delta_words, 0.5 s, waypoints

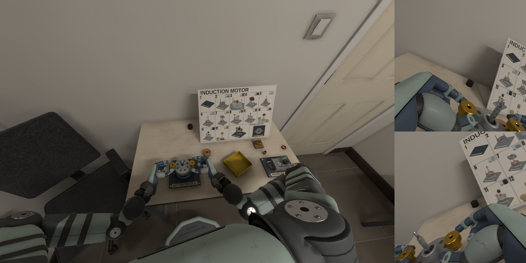R -19 548 261, -95 22 21, 22 0 98, 23, tips 13 15 105, 13 64 106, 5 37 59, -8 34 53. L -111 548 253, 86 22 46, 47 1 -88, 10, tips 14 -23 104, 14 -52 105, 5 -38 52, -8 -36 46. Base. Head -16 51. Camera 647, 0 78 63, 100 0 0

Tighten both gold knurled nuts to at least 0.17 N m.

R left 1 up 1 away 1 ccw 8 close 1t500500500i500500500m500500503r500499503 L left 1 down 1 tipaway 0 close 10t504464482i507534479m500500501r500500500
